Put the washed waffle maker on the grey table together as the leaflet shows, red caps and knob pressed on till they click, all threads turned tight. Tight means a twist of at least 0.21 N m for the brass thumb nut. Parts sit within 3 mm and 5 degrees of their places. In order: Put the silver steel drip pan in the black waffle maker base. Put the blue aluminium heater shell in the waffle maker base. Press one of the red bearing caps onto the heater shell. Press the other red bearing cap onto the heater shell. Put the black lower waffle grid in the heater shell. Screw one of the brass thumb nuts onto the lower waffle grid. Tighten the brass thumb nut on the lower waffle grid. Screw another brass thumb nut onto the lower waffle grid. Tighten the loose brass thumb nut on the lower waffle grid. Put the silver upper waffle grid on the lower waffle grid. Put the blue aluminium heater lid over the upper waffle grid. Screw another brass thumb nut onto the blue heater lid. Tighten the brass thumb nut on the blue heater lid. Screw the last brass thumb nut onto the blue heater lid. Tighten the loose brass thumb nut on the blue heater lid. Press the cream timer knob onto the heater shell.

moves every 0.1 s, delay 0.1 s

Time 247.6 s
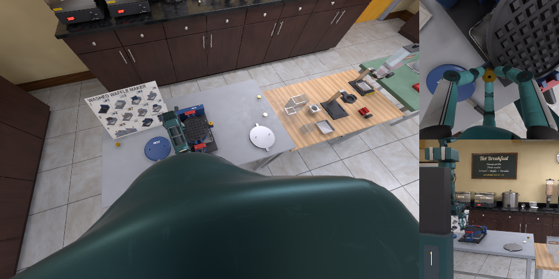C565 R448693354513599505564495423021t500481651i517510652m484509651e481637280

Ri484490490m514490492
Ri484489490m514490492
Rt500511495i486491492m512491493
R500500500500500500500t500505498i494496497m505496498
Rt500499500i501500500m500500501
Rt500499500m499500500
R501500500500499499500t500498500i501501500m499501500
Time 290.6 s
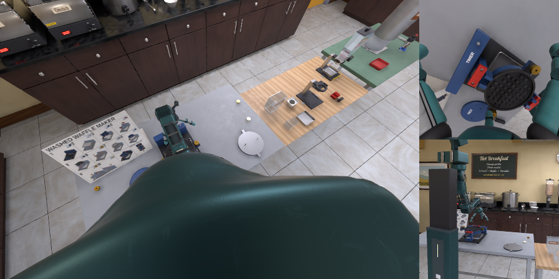C565 R448681353514599504558495419148t500392635i595555638m406555638e479637278

hold
hold
hold
R500501502
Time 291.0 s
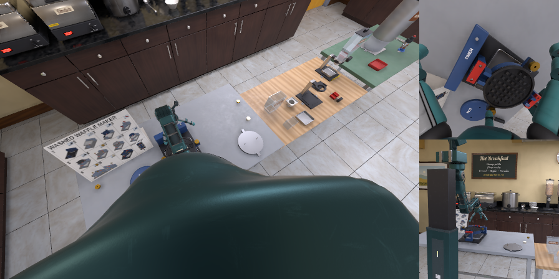C565 R448680354514599505558496419148t500392635i595555638m406555638e480637280

hold
hold
R508500502500491500500
R518502506500481500500
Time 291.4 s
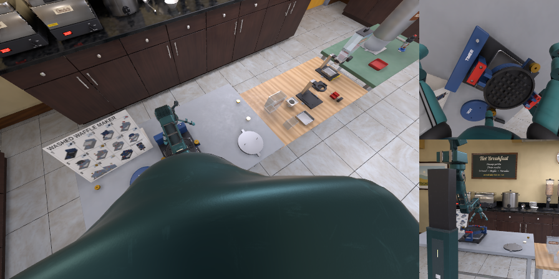C565 R448680354514599505558496419148t500392635i595555638m406555638e479637280

R529504510499471501500
R537504512498463501500
R541503512499458501500
R541503512499457501500
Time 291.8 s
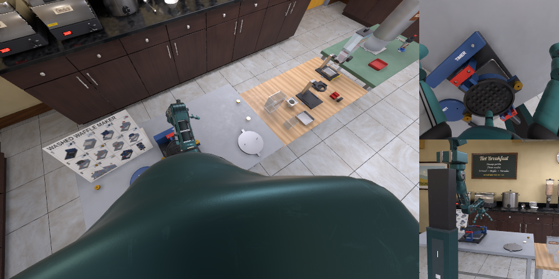C565 R459681358511599508585495448148t500392635i595555638m406555638e486637281

R541503513500456501500
R542503515501456500500
R543504517501456499500
R543505517501456498500
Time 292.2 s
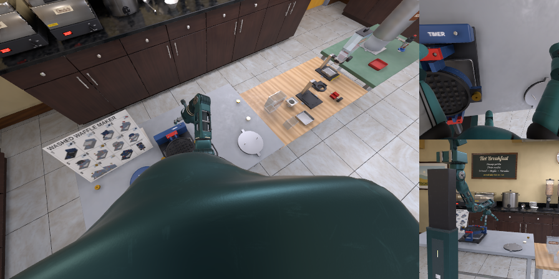C565 R476683363503599513600496509148t500392635i595555638m406555638e494632292

R543506516502457496500
R542506513503457495500
R540506509502457495500
R538505504500456494500
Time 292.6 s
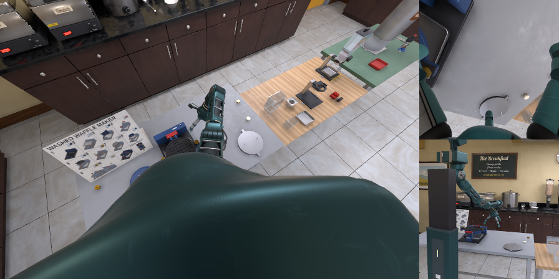C565 R494685370498599516574491566148t500392635i595555638m406555638e502619307

R537502498500456494500
R535500493500457494500
R535501490499457494500
R535501490498456493500
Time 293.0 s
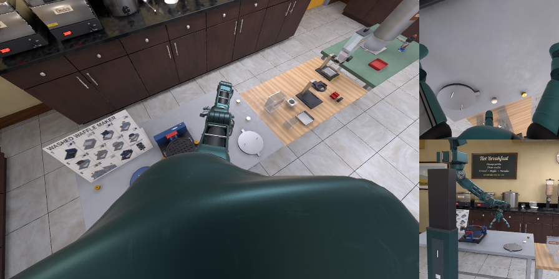C565 R510687370495599515519487597148t500392635i595555638m406555638e507607316

R535502491497456494500
R536504492496457495500
R538507494496457495500
R538509495497456496500
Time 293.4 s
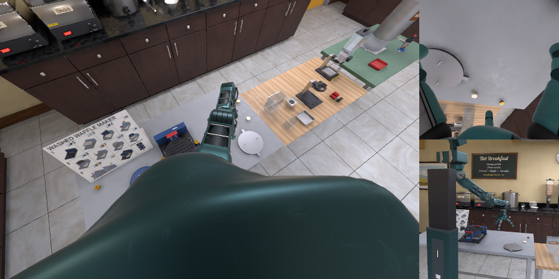C565 R525687366495600507457491590148t500392635i595555638m406555638e509607317

R538509493498456496500
R539507490499456497500
R538507489500456497500
R538507489502455498500
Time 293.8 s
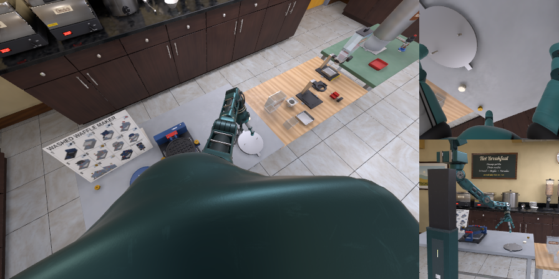C565 R542690363496600500412497547148t500392635i595555638m406555638e512615309

R537507488503456499500
R537507488503456499500
R536507488503457499500
R533507488503460499500
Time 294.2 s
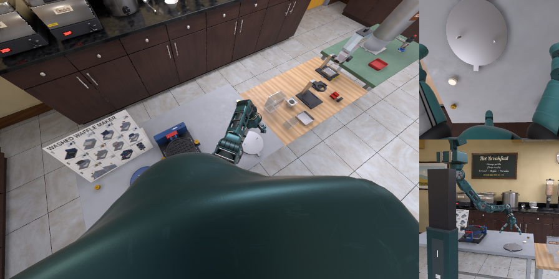C565 R558693358497600499401497484148t500392635i595555638m406555638e517627295

R526507490503469499500
R517507493503479499500
R508505497502489500500
R502502499
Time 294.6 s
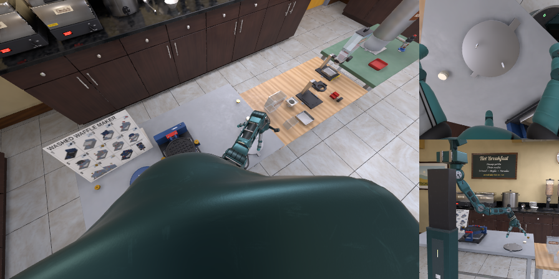C565 R569696354498600501419499441148t500392635i595555638m406555638e521630287

R500500500500500500500
hold
hold
R500505501e500505500
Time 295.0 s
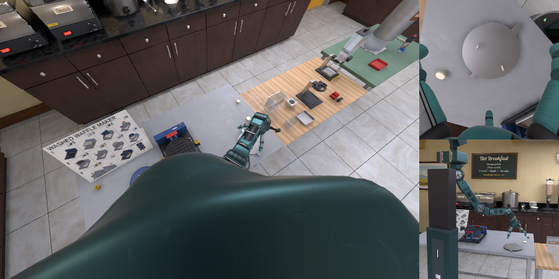C565 R570697353498600501421499439148t500392635i595555638m406555638e522630287

R500513501e500514500
R499521500e499521500
R499524500e499522500
R500524500e500521500
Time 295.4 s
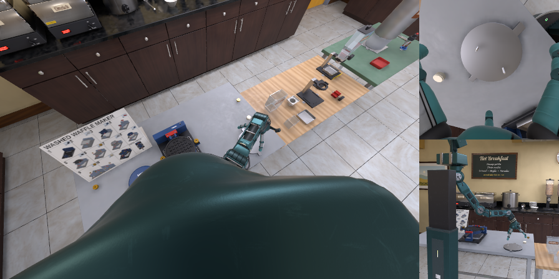C565 R570697353498600501421499439148t500392635i595555638m406555638e522630287

R500519500e500522500
R500510500e499515499
hold
hold
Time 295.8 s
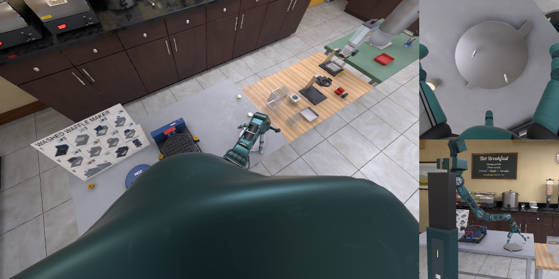C565 R570697353498600501421499439148t500392635i595555638m406555638e522631287

hold
hold
hold
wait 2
R499508499
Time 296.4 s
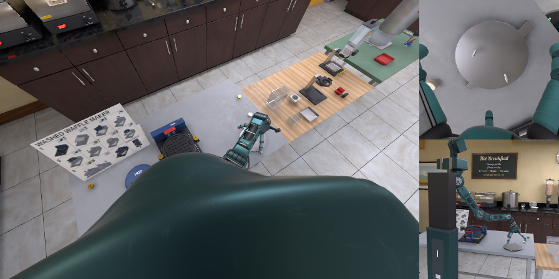C565 R570697353498600501421499439148t500392635i595555638m406555638e522631287

R498516497
R497522497
R497525497500499499500
R499522498
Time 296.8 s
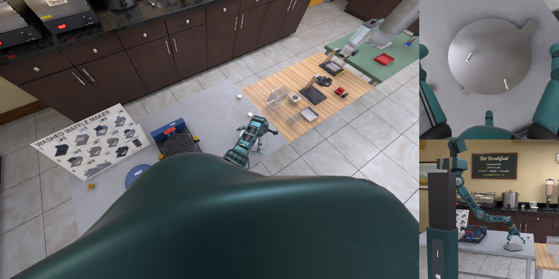C565 R569704352498600501421499439148t500392635i595555638m406555638e522630287

R500518499
R500513500
R500510500
R500505500
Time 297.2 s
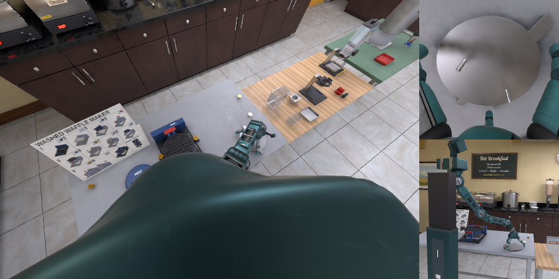C565 R569711352498600501421499438148t500392635i595555638m406555638e523629289

hold
hold
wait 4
Rt500505506i494497503m505497503
Rt500511510i489494507m510494507
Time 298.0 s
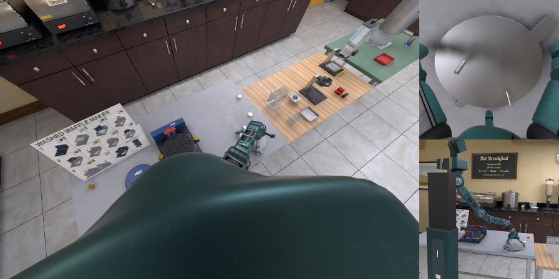C565 R569712352498600501421499438148t500392635i595555638m406554638e523629289

Rt500512510i490494507m510494507
Rt500513509i491495506m509495506
Rt500512507i490494507m507496505
Rt500499499i498499501m506497504
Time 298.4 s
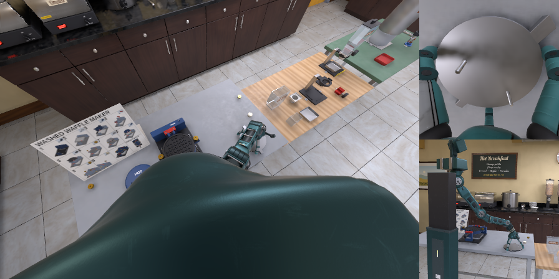C565 R569711352499600501421500438148t500403645i586549644m417548645e523629289

R498502500500500501500m502499501
Rt500513505i481489509m517490507
Rt500530510i461478512m535480510
Rt500541510i445468510m553470507
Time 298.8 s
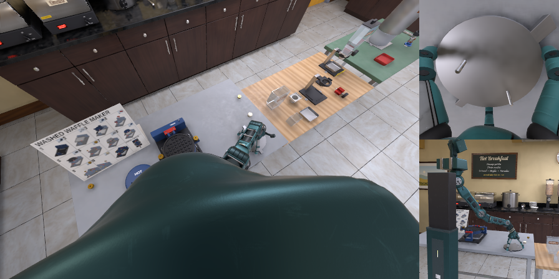C565 R569711352498600501422499438148t500404645i585549644m420546647e523629289

hold
Rm552470506
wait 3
R499494499
R497485499
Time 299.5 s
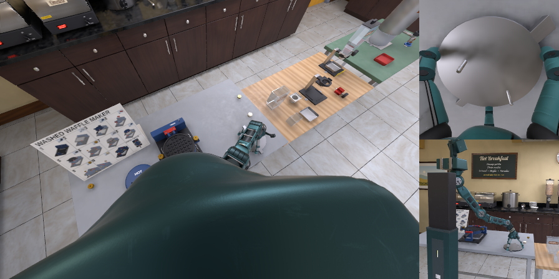C565 R569711352499600501422500438148t500406646i584548645m421546648e523629289

R489472499
R476465494i447471508m553470505
R464466490501499500500t500484498i520511498m477513497
R457467489t500475498i537521498m460523498
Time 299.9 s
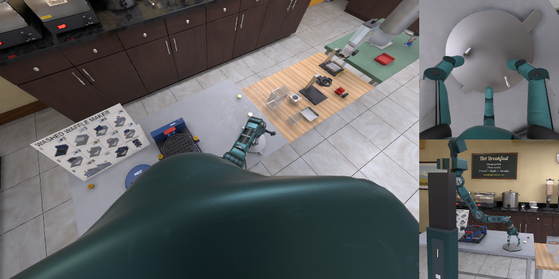C565 R564701351498600501421499438074t500442654i535520654m468519654e518634283

R462476491t500474496i538522496m458524496
R479489496
hold
R500501500499499501500
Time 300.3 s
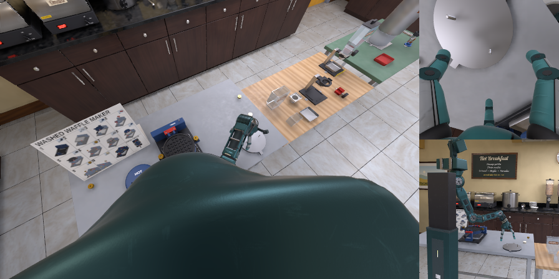C565 R551691348499600502422500437148t500414652i573542652m427542652e510639276

hold
hold
hold
R501498500500509500500t500499499i502501499m498501499
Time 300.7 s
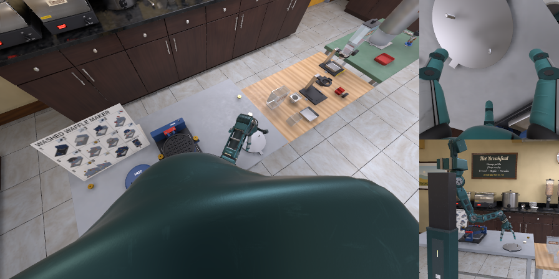C565 R550691347498600501423499437148t500412651i575543651m424544651e510639276

R502497501500519500500t500493495i507504495m494504495
R504497501501530501500t500487491i512507491m489506491
R505497501501538501500t500482488i515509489m485509489
R505498501501542501500t500485489i514508490m486508490
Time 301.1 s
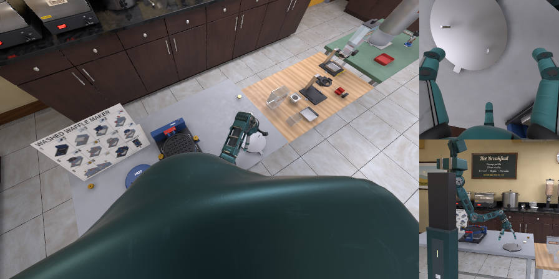C565 R551690348498600502409499458148t500406647i580546648m420546647e510638279

R505497501501543500500m490506493
R506498501501544500500t500497496i505503496
R506498502501544500500
R506498503501544500500
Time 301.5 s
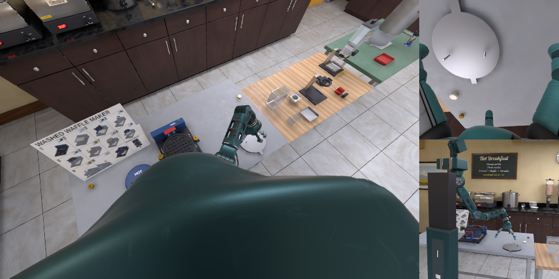C565 R554689348499600505402498520148t500392636i594554638m406554638e512633287

R507497503502544500500
R507498504503544500500
R507498504503544500500
R508499505503544500500
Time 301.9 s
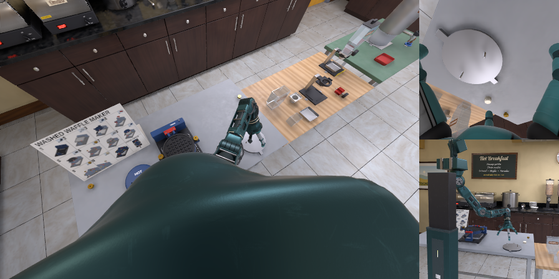C565 R556689349503600508434496575148t500392635i594554638m405555637e517625297

R509499506504544500500
R509499506504544500500
R508499504504543500500
R506497501504544500500
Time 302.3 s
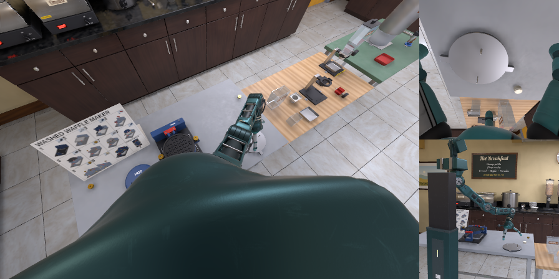C565 R560688351509599509493491599148t500392635i594554638m405555637e525614306

R504496498503544500500
R503495496502544500500
R503495496502543501500
R503496496501544502500
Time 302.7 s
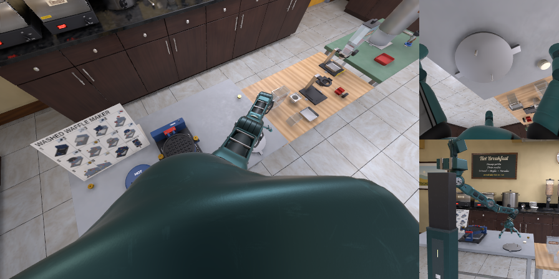C565 R562687351515599506554487583148t500392635i594554638m405555637e532607308

R503497496500544502500
R503497496499544502500
R503498497498543503500
R504499498498543503500
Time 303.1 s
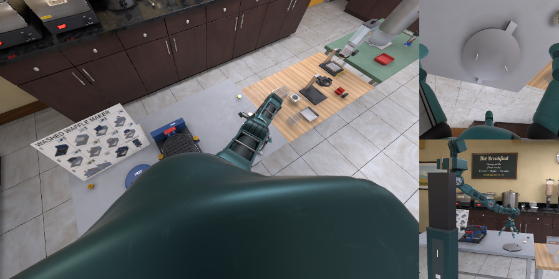C565 R563685349514599496594488533148t500392635i594554638m405555637e536607305

R506499500498544503500
R507501502498544502500
R509502503497544502500
R508501502498543501500
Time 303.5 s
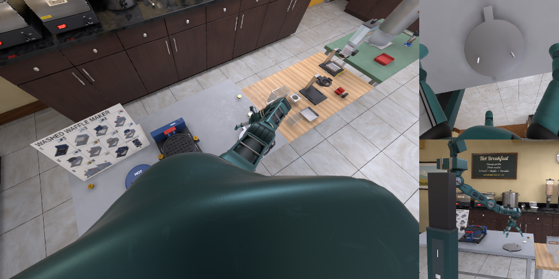C565 R565685349504599487595492470148t500392635i594554638m405555637e540607302

R508499502499543500500
R506499501499544500500
R506498500499544500500
R505499500500542500500
